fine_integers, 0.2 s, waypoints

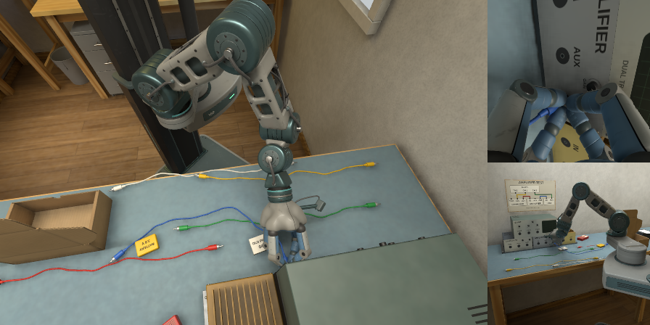R 639 -257 63, 60 -59 -54, -22 -77 59, 5, tips 0 -16 154, 8 0 151, 0 8 151, -14 0 154. Base. Camera 606 -381 664, -33 41 -85, 79 61 -1
63900,-25678,6320,22917,100,8845,541,0,-1649,15400,829,0,15126,0,792,15141,-1377,0,15418,0,0,0

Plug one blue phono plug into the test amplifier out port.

64849,-26756,6132,22764,18,8979,0,0,509,14099,-1746,0,13144,0,-1888,13055,1897,0,12939,-10,0,3
